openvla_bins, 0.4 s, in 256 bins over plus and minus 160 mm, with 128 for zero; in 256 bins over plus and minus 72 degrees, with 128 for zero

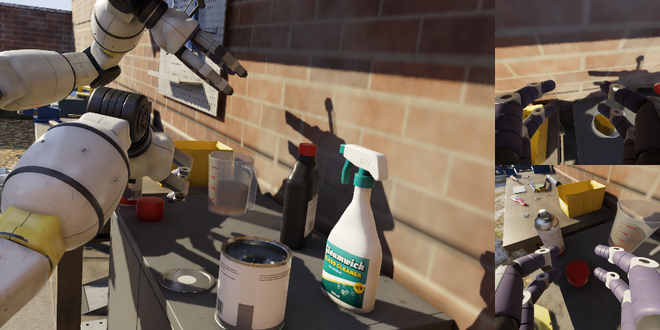R -227 42 1142, -2 38 92, 99 11 -3, 79, tips 30 -52 235, 29 52 235, -29 52 235, -29 -53 234. L -56 -241 1334, 73 59 35, 26 23 -94, 100, tips 30 63 235, 29 -62 235, -29 -62 235, -29 63 235. Camera 390, 10 -97 -21

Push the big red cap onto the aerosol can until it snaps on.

126 150 145 128 128 128 95 128 129 128 128 127 128 128 128 128 128 129 128 128 128 128 128 128 128 127 128 128 128 128 128 128 128 128 128 128 128 128
